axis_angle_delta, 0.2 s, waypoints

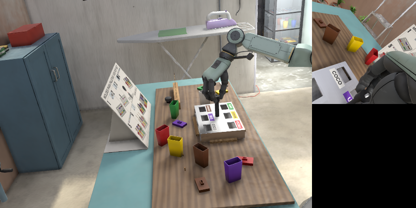R 570 -275 152, 0 0 -100, 96 27 0, 18, tips 19 38 148, 31 74 150, 8 75 150, -13 50 70. Base. Camera 986 843 724, -12 -89 -44, -97 19 -12

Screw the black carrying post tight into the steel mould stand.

position: 0.0 0.0 0.0; rotation: 0.00 0.00 -1.00 17.5; gripper: 0.3; thumb: 0.3 2.0 -0.6; index: -0.2 -1.2 -0.4; middle: -0.1 -1.0 -0.4; ring: 0.0 0.1 -0.2
base: 0.0 0.0 0.0
